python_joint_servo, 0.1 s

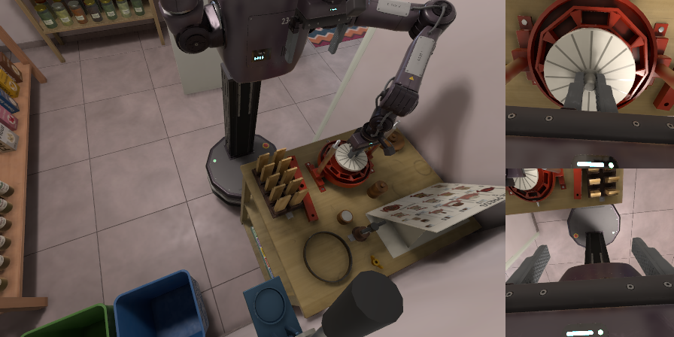R joints 168 11 -110 104 -63 73 -172, 307 17 1273, 0 0 -100, 0 -100 0, 110. L joints 98 56 -114 109 -73 -1 140, 436 262 880, 0 0 -100, -3 -100 0, 15. Torso joints 733. Base. Camera 724 -325 1618, -43 23 -87, 37 93 6
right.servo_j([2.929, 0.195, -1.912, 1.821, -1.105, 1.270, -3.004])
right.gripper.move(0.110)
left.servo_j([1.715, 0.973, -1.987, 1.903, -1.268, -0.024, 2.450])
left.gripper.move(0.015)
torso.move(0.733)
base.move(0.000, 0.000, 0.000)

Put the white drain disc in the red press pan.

right.servo_j([2.927, 0.194, -1.913, 1.820, -1.104, 1.269, -3.004])
left.servo_j([1.674, 0.963, -1.995, 1.906, -1.234, -0.055, 2.459])
left.gripper.move(0.000)
